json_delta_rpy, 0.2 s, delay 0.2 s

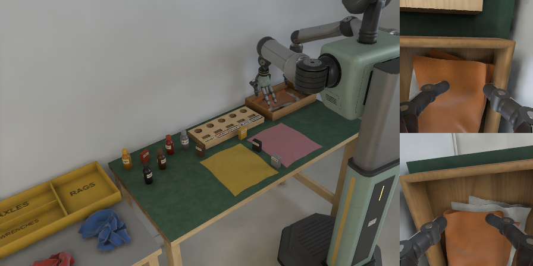R 682 -204 74, 5 1 -100, -99 -11 -5, 51, tips 0 -35 145, 23 102 129, 0 33 146, -23 99 133. L 669 27 70, 9 2 -100, 99 10 9, 45, tips 0 32 145, 23 -101 131, 0 -30 146, -23 -102 129. Base. Camera -824 1104 1083, 75 -34 -57, -45 -89 -6

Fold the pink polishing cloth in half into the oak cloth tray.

{"right": {"position": {"x": -0.7, "y": 0.8, "z": 1.7}, "grip": 0.43, "thumb": {"thumb_x": 0.0, "thumb_y": -3.4, "thumb_z": 0.1}, "middle": {"middle_x": 0.0, "middle_y": 2.9, "middle_z": -0.1}}, "left": {"position": {"x": -0.5, "y": 0.0, "z": 2.0}, "grip": 0.39, "thumb": {"thumb_x": 0.0, "thumb_y": 3.0, "thumb_z": 0.0}, "middle": {"middle_x": 0.0, "middle_y": -3.7, "middle_z": 0.1}}}
